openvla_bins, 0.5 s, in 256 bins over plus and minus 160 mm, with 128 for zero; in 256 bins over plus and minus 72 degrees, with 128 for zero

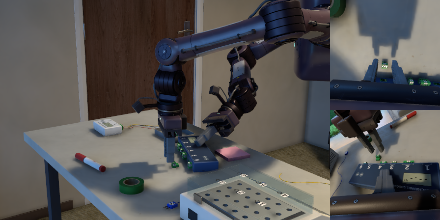R 102 92 1274, -69 59 -41, -46 8 88, 0. L 12 125 1193, -1 96 27, -17 -27 95, 30. Camera 474, 0 -96 -27

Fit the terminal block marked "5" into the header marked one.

128 128 128 128 128 128 0 128 107 122 128 128 128 69
